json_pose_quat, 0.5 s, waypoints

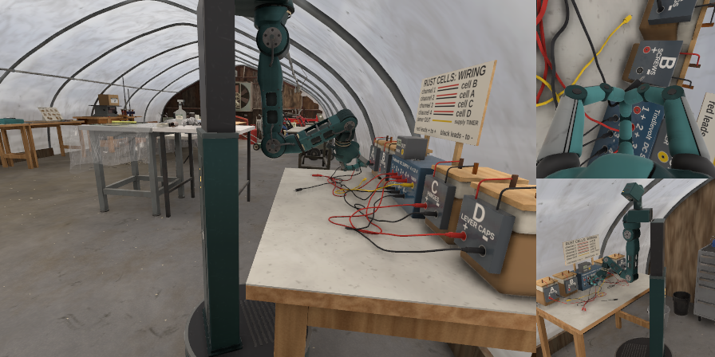R 459 -31 115, 80 20 -56, 59 -41 69, 1, tips 0 -10 138, 6 3 134, -9 5 138. Base. Camera -245 -926 327, 31 92 -25, 95 -32 2
{"arm": {"position": [0.459, -0.031, 0.115], "rotation": [0.170, 0.718, 0.514, 0.436], "gripper": 0.001, "thumb": [0.000, -0.010, 0.138], "index": [0.006, 0.003, 0.134], "middle": [-0.009, 0.005, 0.138]}, "base": [0.000, 0.000, 0.000]}

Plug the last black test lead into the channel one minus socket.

{"arm": {"position": [0.483, -0.063, 0.101], "rotation": [0.165, 0.898, 0.257, 0.317], "gripper": 0.000, "thumb": [0.000, -0.001, 0.132], "index": [0.001, 0.001, 0.130], "middle": [0.002, -0.001, 0.129]}}
